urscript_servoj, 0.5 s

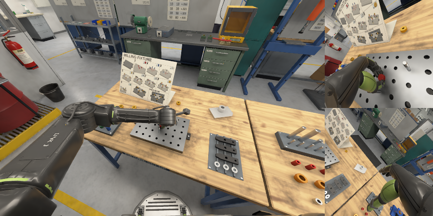R joints 32 111 13 95 111 -96 10, 310 -471 476, 0 0 -100, 100 0 0, 96, tips 15 -12 123, 21 106 124, 4 106 125, -13 107 122, -28 104 102. L joints 75 12 -96 98 39 -96 108, 476 -3 42, 0 1 -100, -94 -34 0, 14, tips 16 -31 124, 23 -61 126, 6 -59 125, -10 -43 56, -22 -41 51. Torso joints 462. Base. Head -1 46. Camera 102 -4 572, 69 -1 -72, -2 -100 0
servoj([0.5576, 1.9326, 0.2346, 1.6626, 1.9449, -1.6697, 0.1697]) # right
rq_move(0) # right
set_thumb([0.015, -0.012, 0.123]) # right
set_index([0.021, 0.106, 0.124]) # right
set_middle([0.004, 0.106, 0.125]) # right
set_ring([-0.013, 0.107, 0.122]) # right
set_little([-0.028, 0.104, 0.102]) # right
servoj([1.3164, 0.2051, -1.6807, 1.7134, 0.6882, -1.6686, 1.8920]) # left
rq_move(218) # left
set_thumb([0.016, -0.031, 0.124]) # left
set_index([0.023, -0.061, 0.126]) # left
set_middle([0.006, -0.059, 0.125]) # left
set_ring([-0.010, -0.043, 0.056]) # left
set_little([-0.022, -0.041, 0.051]) # left
set_torso([0.462])
set_base([0.000, 0.000, 0.0000])
set_head([-0.0177, 0.8042])

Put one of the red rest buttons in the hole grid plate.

servoj([0.5590, 1.9323, 0.2343, 1.6625, 1.9447, -1.6704, 0.1696]) # right
servoj([1.3148, 0.2048, -1.6815, 1.7124, 0.6878, -1.6678, 1.8915]) # left
rq_move(175) # left
set_thumb([0.016, -0.023, 0.124]) # left
set_index([0.024, -0.069, 0.126]) # left
set_middle([0.006, -0.069, 0.125]) # left
set_ring([-0.010, -0.041, 0.058]) # left
set_little([-0.021, -0.039, 0.053]) # left
set_base([0.000, 0.000, 0.0006])
